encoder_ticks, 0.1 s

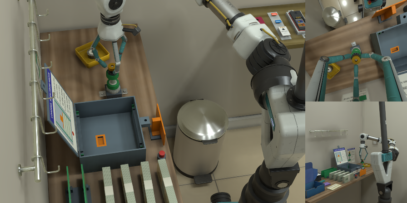R joints 118 60 -95 91 -80 103 163, 544 -314 140, 0 0 -100, 66 75 0, 38, tips 0 -25 200, 22 12 199, -22 12 199. Torso joints 250. Base. Camera 495 790 1276, -5 -64 -77, -100 4 4
3388,2734,971,3088,1140,3217,3906,38,0,-25,200,22,12,199,-22,12,199,250,0,0,2048

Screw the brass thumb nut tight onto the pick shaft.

3376,2734,985,3087,1135,3221,3566,37,0,-25,199,21,12,200,-22,12,199,251,0,0,2048
